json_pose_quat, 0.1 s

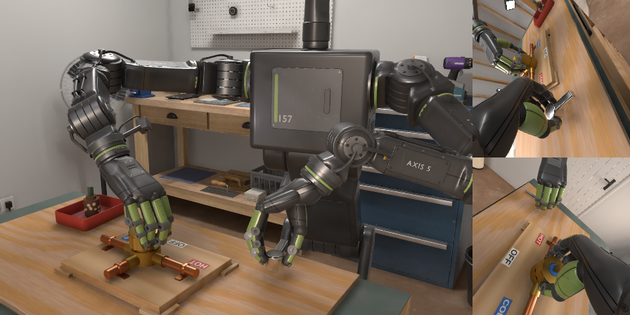R 509 -168 78, 1 0 -100, 21 98 0, 49, tips 15 15 124, 22 78 125, 4 80 125, -12 72 122, -28 88 110. L 454 51 52, 33 3 -94, -10 100 0, 25, tips 16 -28 124, 22 -69 125, 4 -67 126, -12 -63 122, -28 -65 109. Base. Camera 1094 258 405, -89 -39 -26, -40 92 -1
{"right": {"position": [0.509, -0.168, 0.078], "rotation": [0.003, 0.106, 0.994, -0.002], "gripper": 0.049, "thumb": [0.015, 0.015, 0.124], "index": [0.022, 0.078, 0.125], "middle": [0.004, 0.080, 0.125], "ring": [-0.012, 0.072, 0.122], "little": [-0.028, 0.088, 0.110]}, "left": {"position": [0.454, 0.051, 0.052], "rotation": [0.169, -0.047, 0.984, 0.008], "gripper": 0.025, "thumb": [0.016, -0.028, 0.124], "index": [0.022, -0.069, 0.125], "middle": [0.004, -0.067, 0.126], "ring": [-0.012, -0.063, 0.122], "little": [-0.028, -0.065, 0.109]}, "base": [0.000, 0.000, 0.000]}

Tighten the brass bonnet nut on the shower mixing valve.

{"right": {"position": [0.510, -0.168, 0.078], "rotation": [0.003, 0.260, 0.966, -0.002], "gripper": 0.034, "thumb": [0.018, 0.046, 0.117], "index": [0.021, 0.061, 0.122], "middle": [0.004, 0.068, 0.123], "ring": [-0.012, 0.068, 0.121], "little": [-0.028, 0.089, 0.110]}, "left": {"rotation": [0.168, -0.047, 0.985, 0.008], "gripper": 0.010, "thumb": [0.018, -0.046, 0.119], "index": [0.020, -0.055, 0.121], "middle": [0.005, -0.063, 0.124]}, "base": [0.000, 0.000, -0.001]}
